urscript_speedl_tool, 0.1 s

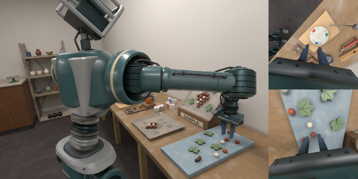R 432 469 705, 0 100 1, -50 -1 86, 29. L -160 306 1369, 1 100 0, 53 -1 85, 30. Base. Camera 528, -2 27 96, 100 8 0

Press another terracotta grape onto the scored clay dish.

speedl(in_tool([0.000, 0.000, 0.000, 0.00, 0.00, 0.00]), a=5) # right
rq_move(188) # right
speedl(in_tool([0.000, 0.000, 0.000, 0.00, 0.00, 0.00]), a=5) # left
rq_move(186) # left
set_base([0.000, 0.000, 0.00])
